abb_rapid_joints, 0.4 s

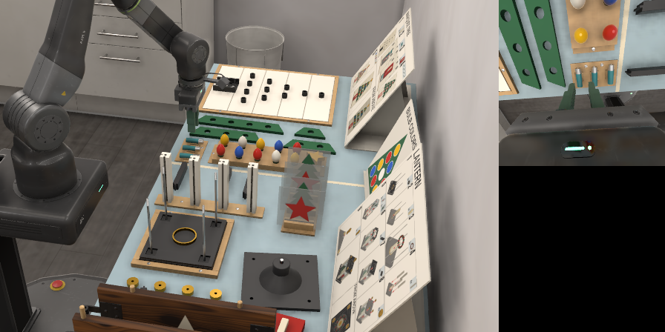R joints -52 35 103 0 41 52, 362 285 68, 0 0 -100, 0 -100 0, 25. Torso joints 433. Base. Camera 764 -1254 1041, -13 81 -57, 98 17 2
MoveAbsJ [-52.3,35.0,103.2,0.2,41.5,52.1], vmax, fine, tool0;
g_MoveTo 24.7;
Set_torso [433.2];
Set_base [0.0,0.0,0.0];

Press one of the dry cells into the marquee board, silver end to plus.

MoveAbsJ [-52.6,37.9,102.8,0.2,39.1,52.9], vmax, fine, tool0;
Set_base [0.0,0.1,0.0];
